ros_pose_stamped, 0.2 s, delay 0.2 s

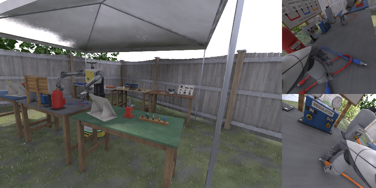R 542 -421 16, 2 9 -100, 93 -37 -2, 18, tips 16 34 134, 26 69 135, 7 69 134, -11 43 71. L 439 169 86, -16 -13 -98, -71 71 2, 24, tips 15 -31 134, 26 -71 136, 7 -71 135, -11 -43 71. Base. Camera 1855 1883 586, -90 -40 -19, -41 91 4
right_pose: {position: {x: 0.5415, y: -0.4213, z: 0.0159}, orientation: {x: -0.827, y: -0.560, z: -0.034, w: 0.033}}
right_gripper: {position: 0.0183}
right_thumb: {thumb_x: 0.0158, thumb_y: 0.0341, thumb_z: 0.1342}
right_index: {index_x: 0.0259, index_y: 0.0686, index_z: 0.1351}
right_middle: {middle_x: 0.0072, middle_y: 0.0686, middle_z: 0.1343}
right_ring: {ring_x: -0.0106, ring_y: 0.0433, ring_z: 0.0708}
left_pose: {position: {x: 0.4389, y: 0.1693, z: 0.0858}, orientation: {x: 0.381, y: -0.918, z: 0.032, w: 0.101}}
left_gripper: {position: 0.0238}
left_thumb: {thumb_x: 0.0153, thumb_y: -0.0308, thumb_z: 0.1341}
left_index: {index_x: 0.0256, index_y: -0.0705, index_z: 0.1356}
left_middle: {middle_x: 0.0068, middle_y: -0.0710, middle_z: 0.1352}
left_ring: {ring_x: -0.0107, ring_y: -0.0432, ring_z: 0.0712}
base: {forward: 0.0000, left: 0.0000, turn_left: 0.000}

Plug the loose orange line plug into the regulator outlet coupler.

right_pose: {position: {x: 0.5395, y: -0.4204, z: 0.0129}, orientation: {x: -0.827, y: -0.561, z: -0.033, w: 0.036}}
right_gripper: {position: 0.0077}
right_thumb: {thumb_x: 0.0172, thumb_y: 0.0403, thumb_z: 0.1342}
right_index: {index_x: 0.0259, index_y: 0.0625, index_z: 0.1352}
right_middle: {middle_x: 0.0071, middle_y: 0.0642, middle_z: 0.1354}
right_ring: {ring_x: -0.0106, ring_y: 0.0437, ring_z: 0.0704}
left_pose: {position: {x: 0.4389, y: 0.1692, z: 0.0859}, orientation: {x: 0.381, y: -0.918, z: 0.032, w: 0.101}}
left_gripper: {position: 0.0236}
left_thumb: {thumb_x: 0.0155, thumb_y: -0.0302, thumb_z: 0.1343}
left_middle: {middle_x: 0.0067, middle_y: -0.0714, middle_z: 0.1357}
left_ring: {ring_x: -0.0107, ring_y: -0.0440, ring_z: 0.0711}
base: {forward: 0.0001, left: 0.0000, turn_left: 0.000}
